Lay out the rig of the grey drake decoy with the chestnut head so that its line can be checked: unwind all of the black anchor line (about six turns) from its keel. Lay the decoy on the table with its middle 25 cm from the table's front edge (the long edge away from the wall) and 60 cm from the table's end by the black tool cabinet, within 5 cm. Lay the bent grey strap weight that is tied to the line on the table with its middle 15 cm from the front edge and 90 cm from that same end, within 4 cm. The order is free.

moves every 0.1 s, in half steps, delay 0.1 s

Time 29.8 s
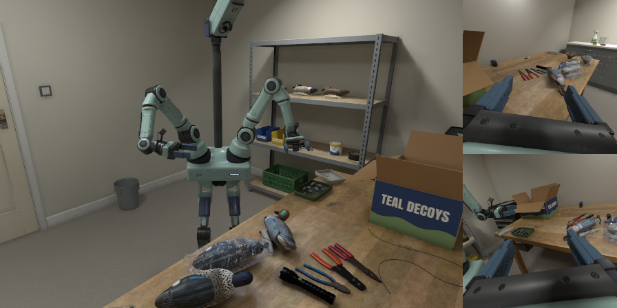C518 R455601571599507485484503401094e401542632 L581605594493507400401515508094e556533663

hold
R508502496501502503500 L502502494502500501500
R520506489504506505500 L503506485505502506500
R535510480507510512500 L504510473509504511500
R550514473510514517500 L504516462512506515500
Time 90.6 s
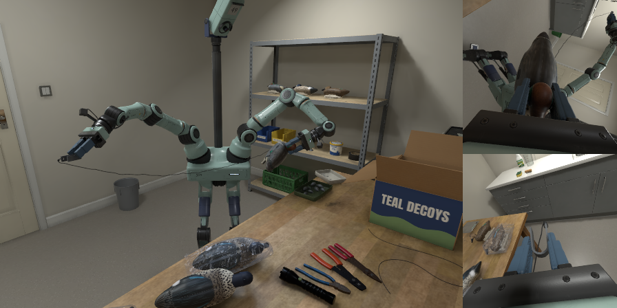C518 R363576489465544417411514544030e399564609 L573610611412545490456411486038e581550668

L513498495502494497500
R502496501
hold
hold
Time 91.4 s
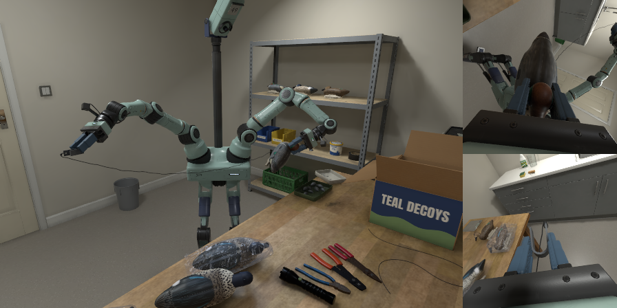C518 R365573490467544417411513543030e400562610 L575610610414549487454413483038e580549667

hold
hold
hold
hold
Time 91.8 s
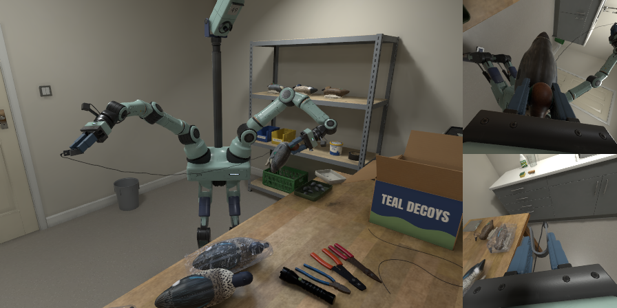C518 R365573490467544417411513543030e400562610 L575610610413548487454413483038e580550667

L499500502
hold
hold
hold
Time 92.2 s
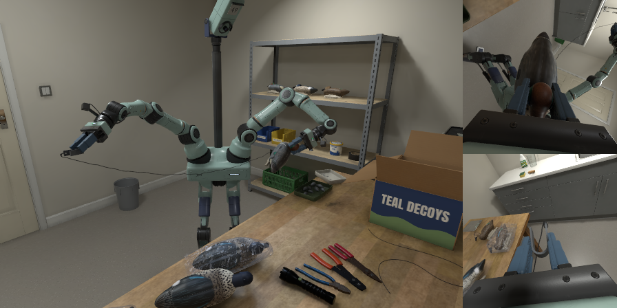C518 R365573490467544417411513543030e400562610 L575610610413548487454413483038e580550667

hold
hold
hold
hold
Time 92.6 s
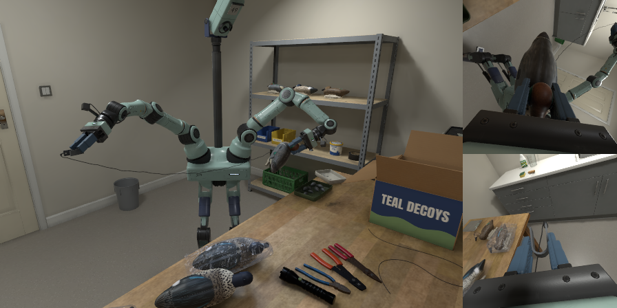C518 R365573490467544417411513543030e400562610 L575610610413548487454413483038e580550667

hold
hold
hold
hold
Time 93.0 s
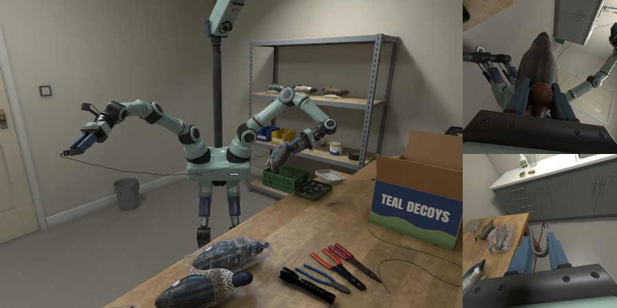C518 R365573490467544417411513543030e400562610 L575610610413548487454413483038e580550667

hold
hold
hold
hold
R508486503499498502500 L516498494499494497500
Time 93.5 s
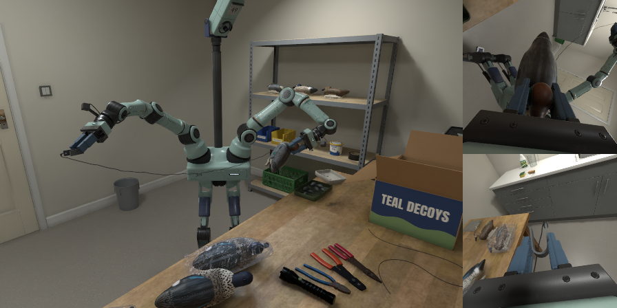C518 R365573490467544417411513543030e400562610 L575610610413548487454413483038e580550667

R518470505501496503500 L534496489497484493500
R529454507501494503500 L558494482495474489500
R535450509501492503500 L571490478492466490500e500498517
R538450509499492504500 L578486473491460492500e504502519
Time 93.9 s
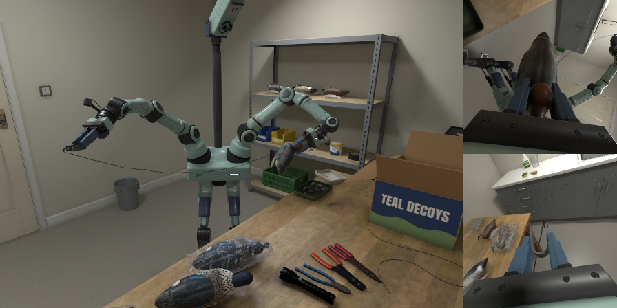C518 R368568491468544416409512541030e401560611 L582609608418552477452415480038e580549668

R538452509499492504500 L580480475487458494500e503502521
R538458509499492504500 L577474472487458498500e501502520
R538460509501490503500 L573466470483458500500e502502518
R540462508502490504500 L569460467482458505500e500500517
